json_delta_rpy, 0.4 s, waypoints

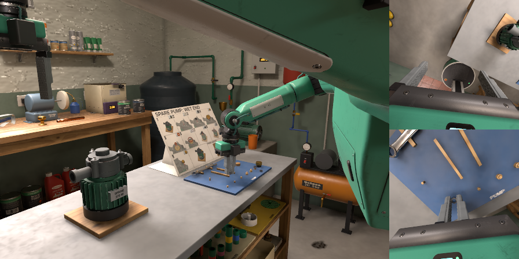R 452 -500 873, 1 1 -100, -69 -73 -1, 12. L 657 192 1225, 0 0 -100, 0 -100 0, 110. Base. Camera 229 518 1265, 33 -92 -21, -94 -34 -1

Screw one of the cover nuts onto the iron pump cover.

{"right": {"position": {"x": 91.2, "y": 92.7, "z": 90.7}, "rotation": {"roll": -0.2, "pitch": 0.1, "yaw": 8.7}, "grip": 0.00}, "left": {"position": {"x": 0.6, "y": 0.4, "z": -0.3}, "rotation": {"roll": 0.0, "pitch": -0.1, "yaw": 0.0}}}
